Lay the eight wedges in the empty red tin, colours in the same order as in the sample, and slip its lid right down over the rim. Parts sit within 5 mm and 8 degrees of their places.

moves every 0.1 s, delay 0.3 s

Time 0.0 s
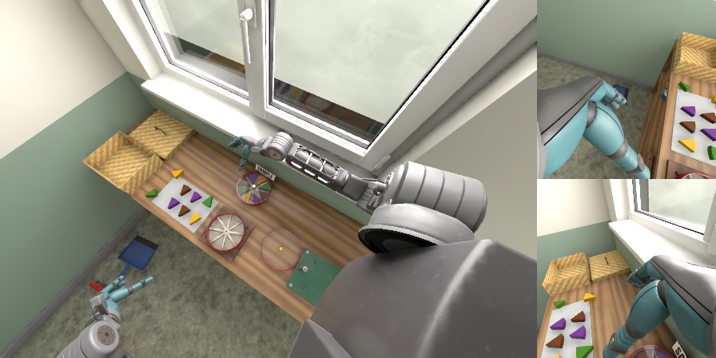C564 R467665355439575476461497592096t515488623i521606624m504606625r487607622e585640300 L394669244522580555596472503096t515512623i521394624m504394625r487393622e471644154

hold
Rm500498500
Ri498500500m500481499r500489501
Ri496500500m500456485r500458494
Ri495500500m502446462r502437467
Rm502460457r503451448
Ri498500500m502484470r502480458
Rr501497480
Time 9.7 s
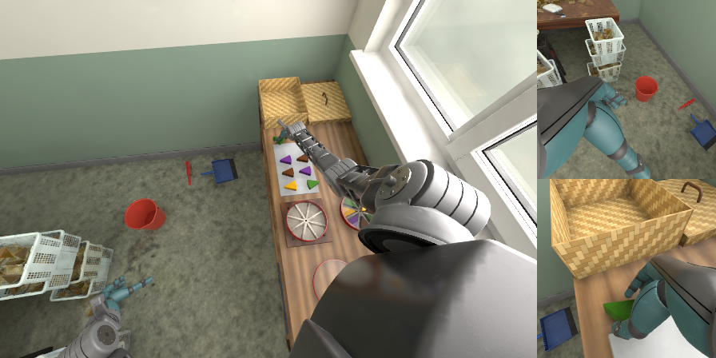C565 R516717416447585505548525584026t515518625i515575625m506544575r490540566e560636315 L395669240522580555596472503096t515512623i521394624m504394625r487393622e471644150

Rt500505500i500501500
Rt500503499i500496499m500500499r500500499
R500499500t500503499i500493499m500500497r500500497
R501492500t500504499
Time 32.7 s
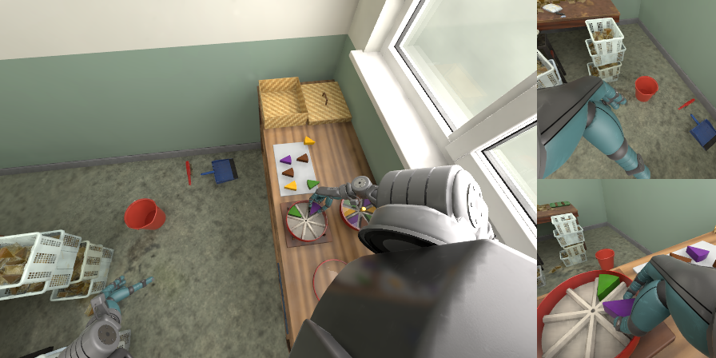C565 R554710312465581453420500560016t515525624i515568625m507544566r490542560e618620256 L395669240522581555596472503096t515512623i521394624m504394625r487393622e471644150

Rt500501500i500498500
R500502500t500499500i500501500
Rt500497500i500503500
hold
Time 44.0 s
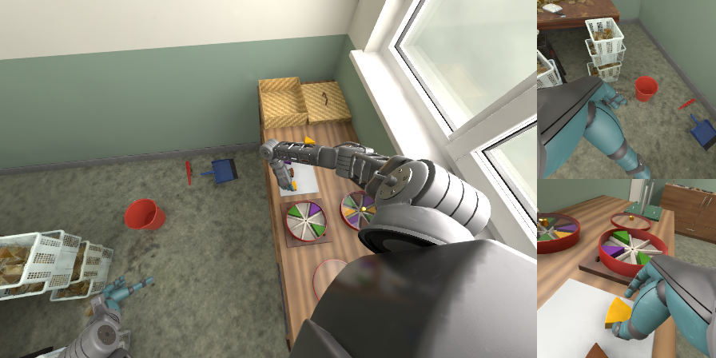C565 R529716343540591506516500401028t514517624i515576626m506543574r490540566e567628325 L395669240522581555596472503096t515512623i521394624m504394625r487393622e471644150

Rt500504500i500494500
Rt500504500i500494500
Rt500502500i500496499
Rt501504499i501495498m500500498r500500498
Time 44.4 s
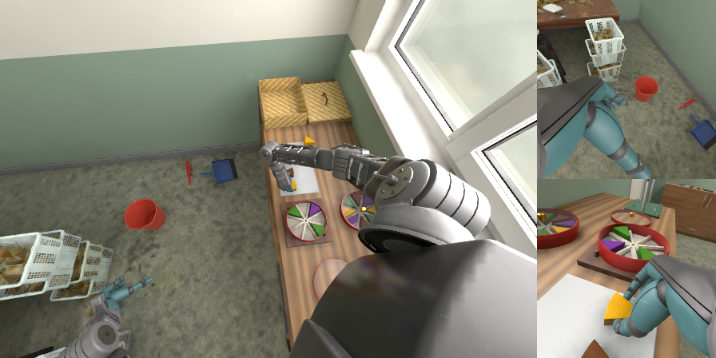C565 R529719343540591507516500401020t515522624i515570626m506543574r490540566e564629324 L395669240522580555596472503096t515512623i521394624m504394625r487393622e471644150

R500499500t501507499i501492498m500500497r500500497
R500492500t500508499m500500497
R501483499m500500497r500500497
R505474494m500500497r500500497
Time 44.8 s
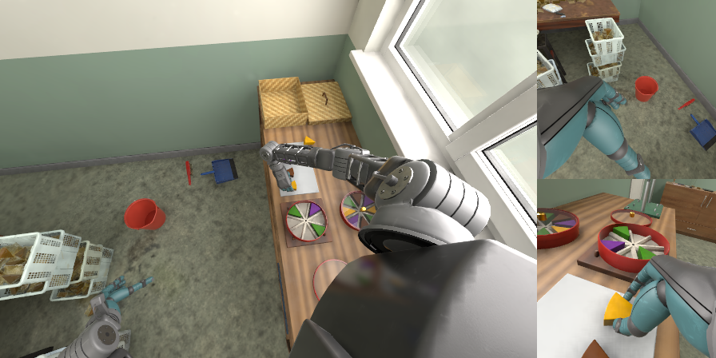C565 R529719343540591507516500401018t515522624i515568625m506544572r490540564e565629324 L395669240522580555596472503096t515512623i521394624m504394625r487393622e471644150

R511469486m500500497e533486507
R520473473500501500500m500500497r500501498e541481507
R527481463
R531491456
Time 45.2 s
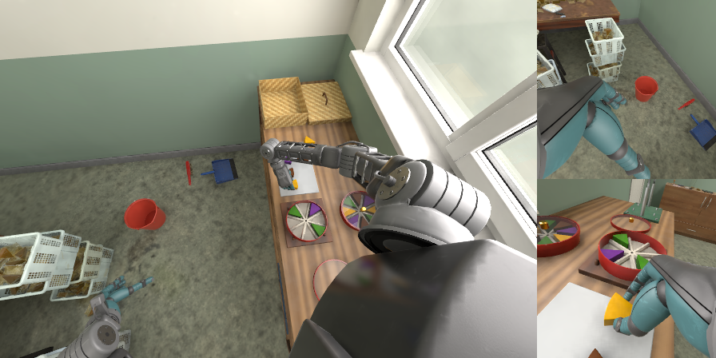C565 R531709340540591507516500401018t515523625i515568626m506544568r490540561e574626326 L395669240522580555596472503096t515512623i521394624m504394625r487393622e471644150

R532497455499501500500
R532500455
R532501456
R531501457500501500500
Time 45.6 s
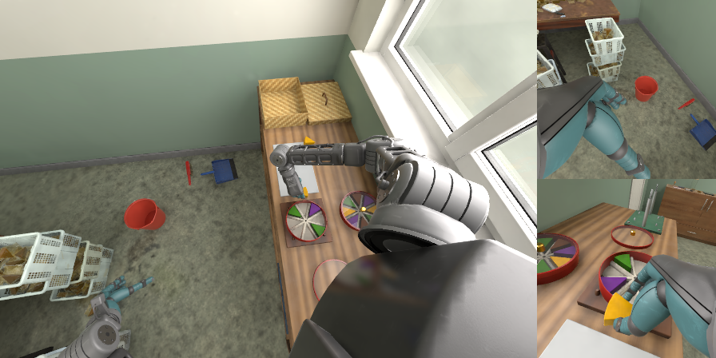C565 R543704323540591507516500401018t515523625i515568626m506544566r490541559e591619325 L395669240522580555596472503096t515512623i521394624m504394625r487393622e471644150

R529501460
R522500469
R514500480499501500500
R506500491
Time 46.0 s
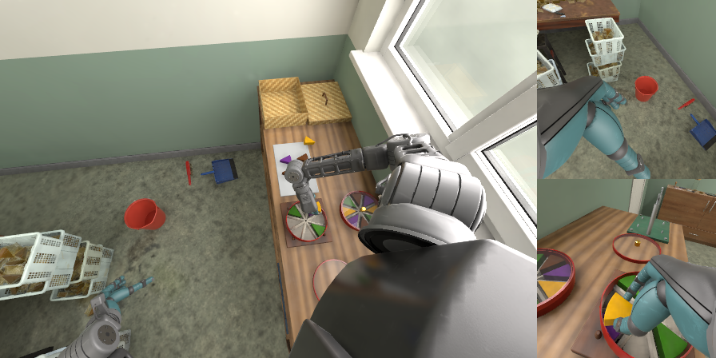C565 R555704308540591506515501401018t515523625i515568626m506544566r490541559e600614323 L395669240522580555596472503096t515512623i521394624m504394625r487393622e471644150

hold
hold
hold
R500507499500501500500
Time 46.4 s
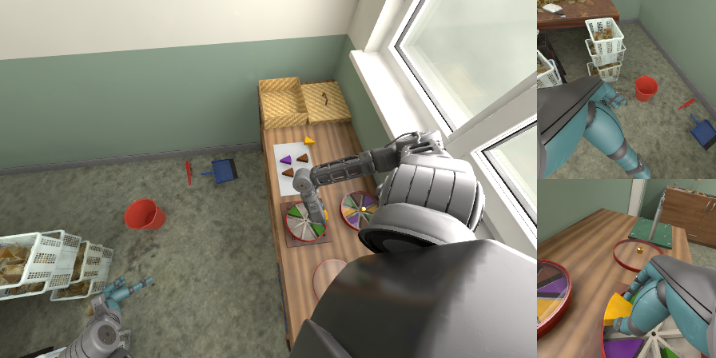C565 R560704300540592505514500401018t515523625i515568626m506544566r490541559e605610322 L395669240522580555596472503096t515512623i521394624m504394625r487393622e471644150

R500515498
R500518498
R500517499
R500514501
R500512500
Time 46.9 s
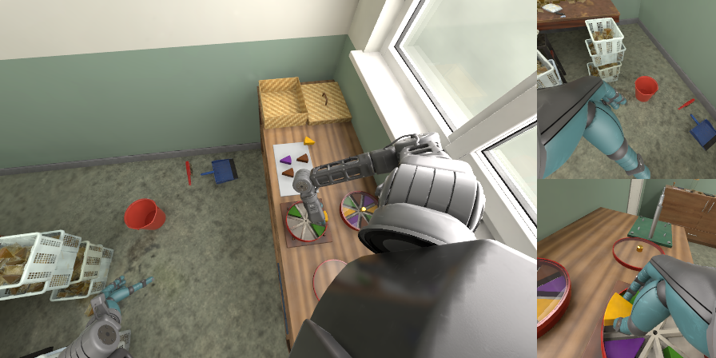C565 R560708300540592505513500401018t515523625i515568626m506544566r490541559e604613320 L395669240522580555596472503096t515512623i521394624m504394625r487393622e471644150

R499508500
R500506500t501505499i500495499
Rt500502500i500498500
R500501500t500499500i500501500
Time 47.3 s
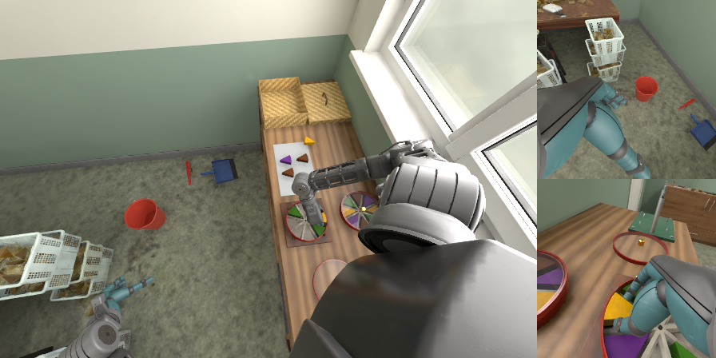C565 R560714300540592505513500401018t515523625i515568626m506544566r490541559e603617319 L395669240522581555596472503096t515512623i521394624m504394625r487393622e471644150

Rt500497500i501503500
Rt500496500i500503500
hold
Rt500499500i500502500m500500501r500500501
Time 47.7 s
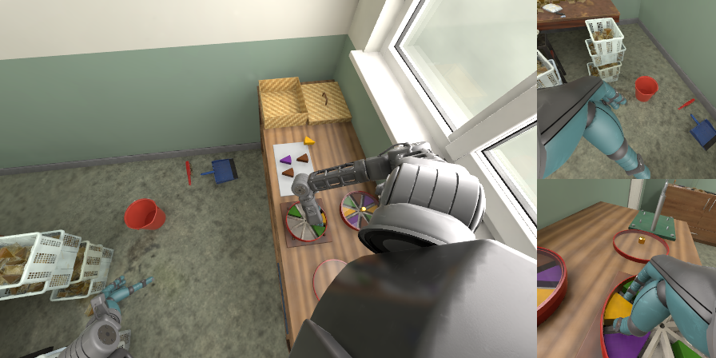C565 R560715300540592505513500401019t515522625i515569626m506544566r490541559e602617318 L395669240522580555596472503096t515512623i521394624m504394625r487393622e471644150

hold
hold
hold
hold
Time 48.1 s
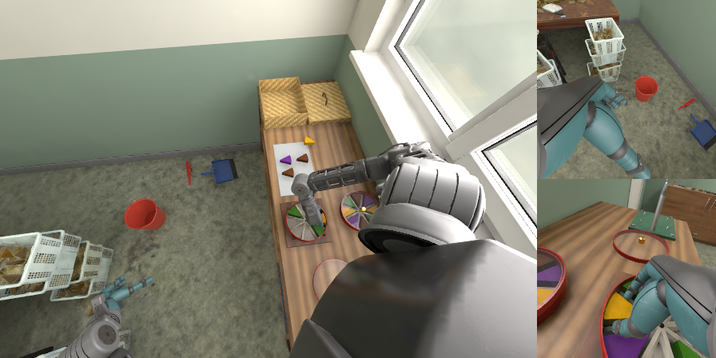C565 R560715300540592505513500401023t515519625i515572626m506544567r490541560e602617318 L395669240522580555596472503096t515512623i521394624m504394625r487393622e471644150

R500494500
R500486501500502500500t500497500i500504500m500500501r500499501
R500480505500508499500m500500504r500499503
R499479510500515499500t500498500m500500505r500499504
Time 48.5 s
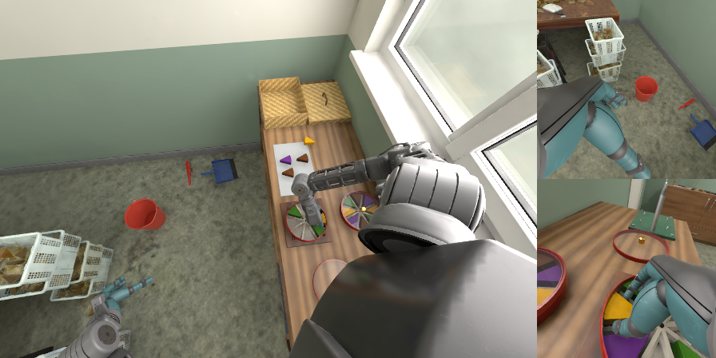C565 R560715300540592505513500401024t515519625i515573626m506544567r490542560e602617318 L395669240522580555596472503096t515512623i521394624m504394625r487393622e471644150

R498485519500523498500m500500505r500500504
R497492527499529498500e510490500
R497498533499532498500
R497500535499533498500
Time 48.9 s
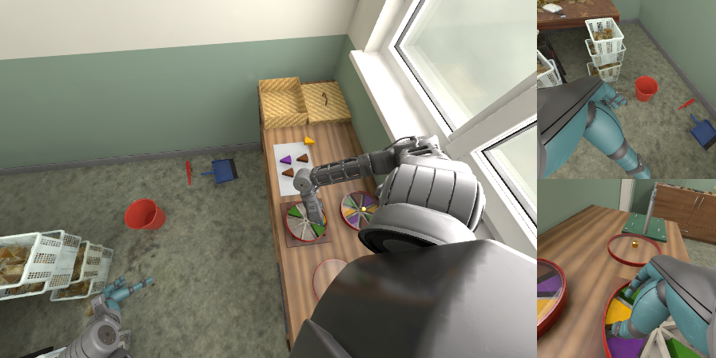C565 R560708301541591501502500400028t515517625i515576626m506543571r490540563e605612321 L395669240522580555596472503096t515512623i521394624m504394625r487393622e471644150

R497500536499533498500
R497500536499533499500
R498500535499533499500
R498501535499532499500
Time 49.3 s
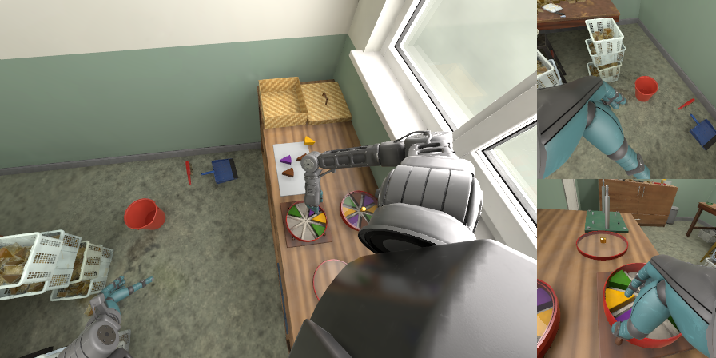C565 R558705315540589480455500411028t515517625i515577626m506543574r490541566e609608320 L395669240522580555596472503096t515512623i521394624m504394625r487393622e471644150

R498501535498532499500
R498500535498532499500
R498500534498533499500i500499500
R498500534498533499500
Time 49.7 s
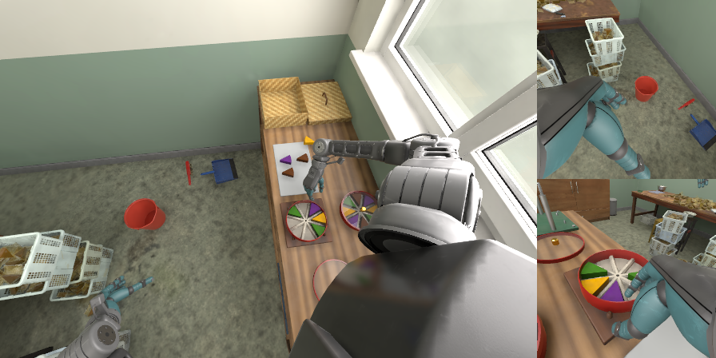C565 R556706329528588462419500441028t515517625i515577626m506543574r490541566e611610317 L395669240522580555596472503096t515512623i521394624m504394625r487393622e471644150

R499501534498533499500
R498500534498532500500
R499500533498532500500e502505491
R499501532498533501500e502504491
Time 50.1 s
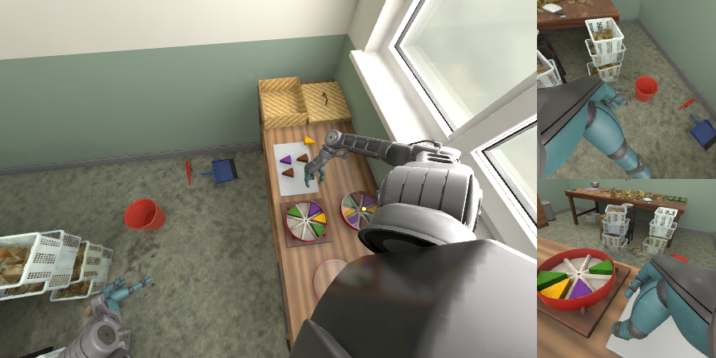C565 R554705343508586450401500484028t515517625i515576626m506543574r490541566e611614313 L395669240522580555596472503096t515512623i521394624m504394625r487393622e471644150

R499501533498533501500e503505489
R499501532498533501500e503507487
R498500532498533501500e503506487
R498500532499532501500e503505487
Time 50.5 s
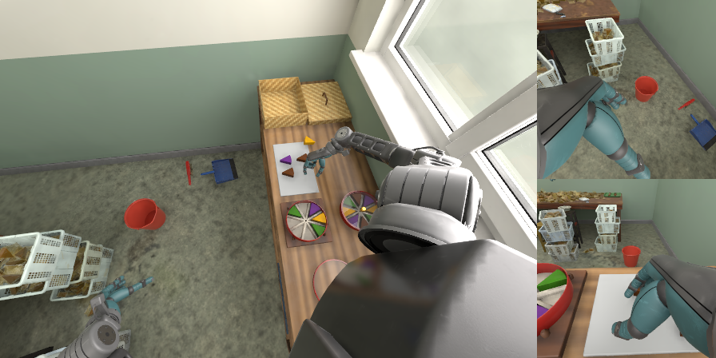C565 R553706357484585449405500530028t515517625i515576626m506543574r490541566e612616309 L395669240522580555596472503096t515512623i521394624m504394625r487393622e471644150

R497502532499532501500e501506488
R498505531499533502500e500507489
R498510530499533502500
R497514527499532502500
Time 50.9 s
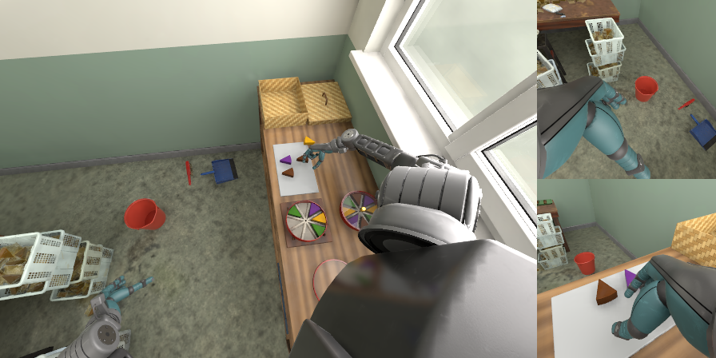C565 R551706369464583458424500565028t515517625i515576626m506543574r490541566e612618305 L395669240522580555596472503096t515512623i521394624m504394625r487393622e471644150

R497513520500528502500
R499511512500522501500
R500506506501513500500
hold
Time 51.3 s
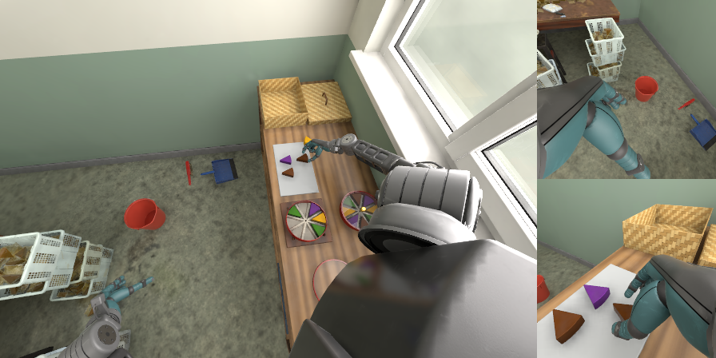C565 R549710383445581480466501594028t515517625i515576626m506543574r490541566e611622301 L395669240522580555596472503096t515512623i521394624m504394625r487393622e471644150

hold
hold
R498506497
R497512495
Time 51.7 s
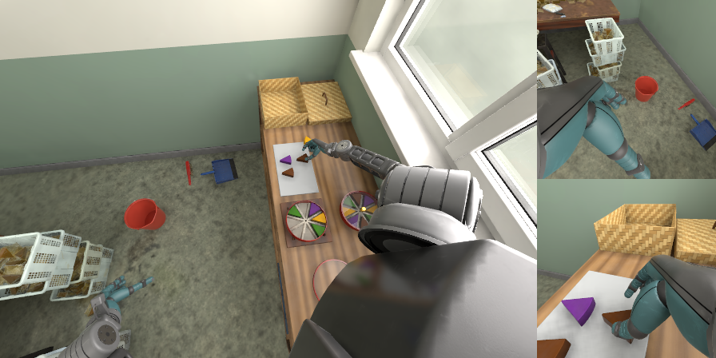C565 R549712386442581489482500598028t515517625i515576626m506543574r490541566e611623300 L395669240522580555596472503096t515512623i521394624m504394625r487393622e471644150

R497514495
R499511498
R500508501
R500506501499500500500t501506500i500494500
